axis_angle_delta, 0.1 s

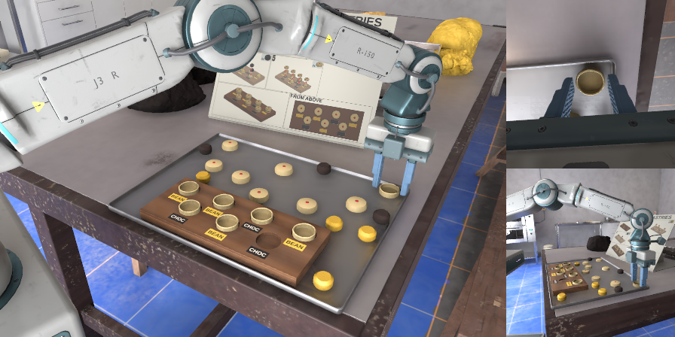R 747 -158 26, 0 0 -100, 30 -95 0, 43. Base. Camera 107 -513 477, 55 65 -52, 76 -65 0

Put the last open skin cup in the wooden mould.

position: -0.1 0.3 -0.1
base: 0.0 0.0 0.0
